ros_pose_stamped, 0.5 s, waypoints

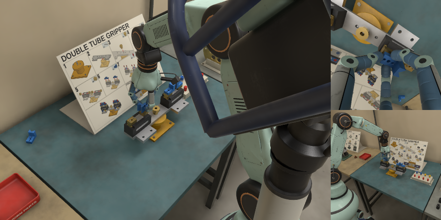R 452 -146 158, -1 0 -100, 0 100 0, 18, tips 0 -14 146, 16 9 146, -16 9 146. Base. Camera -33 484 889, 39 -61 -69, -79 -60 8
pose: {position: {x: 0.4515, y: -0.1461, z: 0.1576}, orientation: {x: -0.002, y: -1.000, z: 0.001, w: 0.004}}
gripper: {position: 0.0175}
thumb: {thumb_x: 0.0000, thumb_y: -0.0140, thumb_z: 0.1457}
index: {index_x: 0.0159, index_y: 0.0092, index_z: 0.1464}
middle: {middle_x: -0.0155, middle_y: 0.0089, middle_z: 0.1463}
base: {forward: 0.0000, left: 0.0000, turn_left: 0.000}

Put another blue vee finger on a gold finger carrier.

pose: {position: {x: 0.4525, y: -0.1468, z: 0.1538}, orientation: {x: -0.008, y: -1.000, z: -0.008, w: 0.007}}
gripper: {position: 0.0026}
thumb: {thumb_x: 0.0000, thumb_y: -0.0116, thumb_z: 0.1446}
index: {index_x: 0.0060, index_y: 0.0062, index_z: 0.1414}
middle: {middle_x: -0.0060, middle_y: 0.0069, middle_z: 0.1426}
base: {forward: -0.0001, left: -0.0001, turn_left: 0.000}
